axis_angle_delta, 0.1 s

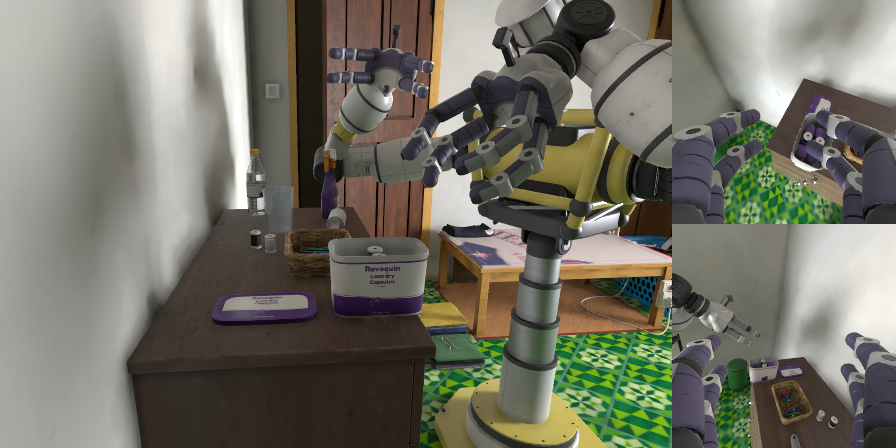R 591 -117 1284, 72 69 -13, 70 -70 16, 202, tips 29 -117 235, 29 116 235, -29 116 235, -29 -116 235. L 761 316 1111, 78 -4 -63, -1 -100 5, 92, tips 29 65 235, 29 -52 235, -29 -52 235, -29 53 235. Camera 1243 800 1204, -48 -83 -26, -87 50 0

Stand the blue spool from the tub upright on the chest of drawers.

right position: 0.0 0.0 0.0; rotation: 0.33 -0.03 0.94 0.2
left position: 1.4 -1.3 -0.9; rotation: -0.03 0.40 0.91 8.7; gripper: 7.1; thumb: 0.0 -1.2 0.0; index: 0.0 1.2 0.0; middle: 0.0 1.2 0.0; ring: 0.0 -1.2 0.0
